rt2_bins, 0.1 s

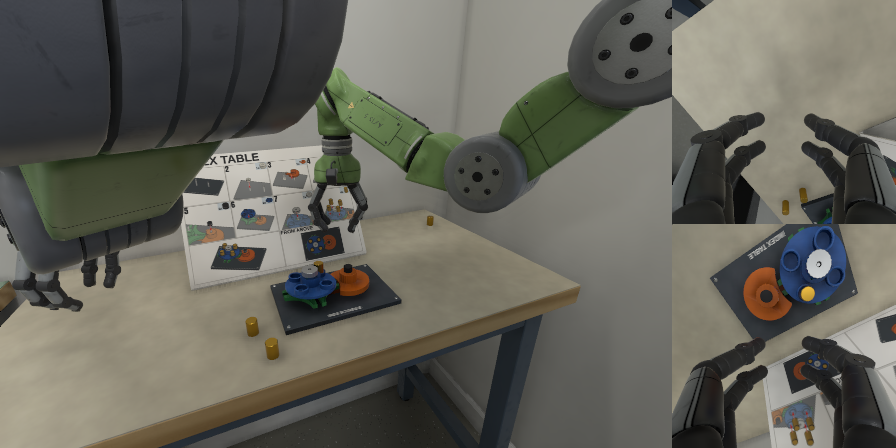R 490 -128 940, 3 -1 -100, 65 76 1, 40, tips 18 -28 147, 18 28 147, -18 28 147, -18 -28 147. L 542 322 922, 0 0 -100, 74 -67 0, 43, tips 18 30 146, 18 -30 146, -18 -30 146, -18 30 146. Base. Camera -24 217 1183, 78 -51 -37, -56 -83 -3

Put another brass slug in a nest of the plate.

0 133 108 125 126 125 132 174 128 128 128 128 128 128 128 128 128 128 128 128 128 128 128 128 128 128 166 128 128 128 128 128 128 128 128 128 128 128 128 128 128 128
